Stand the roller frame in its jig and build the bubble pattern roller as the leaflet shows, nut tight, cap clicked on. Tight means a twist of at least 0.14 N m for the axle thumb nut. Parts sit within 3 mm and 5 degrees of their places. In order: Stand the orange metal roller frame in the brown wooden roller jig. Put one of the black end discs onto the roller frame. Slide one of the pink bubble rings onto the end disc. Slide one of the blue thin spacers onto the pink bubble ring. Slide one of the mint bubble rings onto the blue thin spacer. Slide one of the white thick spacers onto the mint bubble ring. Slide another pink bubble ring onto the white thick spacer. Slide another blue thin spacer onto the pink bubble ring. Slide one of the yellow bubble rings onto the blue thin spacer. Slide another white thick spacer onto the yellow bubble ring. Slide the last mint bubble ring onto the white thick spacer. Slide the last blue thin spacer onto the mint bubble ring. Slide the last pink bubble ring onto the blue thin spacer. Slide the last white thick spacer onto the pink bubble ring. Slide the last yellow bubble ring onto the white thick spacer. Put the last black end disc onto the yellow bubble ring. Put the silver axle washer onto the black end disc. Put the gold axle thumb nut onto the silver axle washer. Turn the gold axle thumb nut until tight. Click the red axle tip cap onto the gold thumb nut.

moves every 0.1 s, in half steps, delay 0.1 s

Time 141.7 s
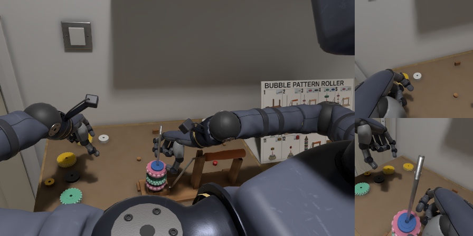C535 R504633382464589473444502583027t516518607i516576608m506544569r490541561l479540555e614593395 L453629393542589517539499408047t515495623i515411623m506457574r490460566l479461560e416571287

R580446528m500500503r500500502 L447544579502466502500
R585446521502498502500r500500502l500500502e594456480 L448546577502466500500
R584450517m500500501e593454474 L448546577500466500500
R569462512502500502500l500500501e573462474 L448546577500466502500
R547474507e549478479 L450544576502466502500
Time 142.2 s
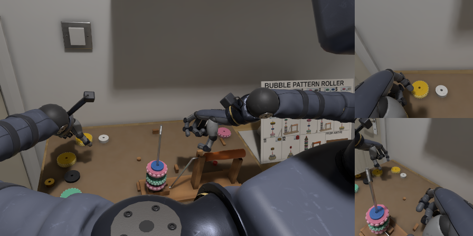C535 R525619389463589474444501583026t516518606i516575607m506544574r490541566l478540559e638581392 L439642414535589529565499424047t515495623i515411623m506457574r490460566l479461560e420576305

R524486505 L459536561502472502500
Rl501499501 L471526543500480500500
L484512521
L495502507502496502500
R500500498 L498498500502498502500
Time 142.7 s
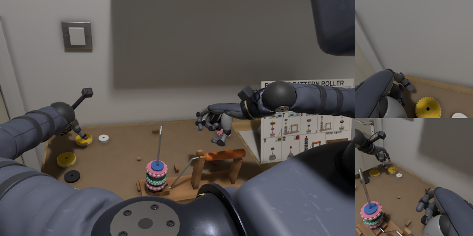C535 R531615390462589475444500583026t516518606i516575607m506544574r490540566l479539560e645578389 L430650428529589535579499438047t515495623i515411623m506457574r490460566l479461560e427583319

hold
L502502500
L506520509
L511538516
L516548520
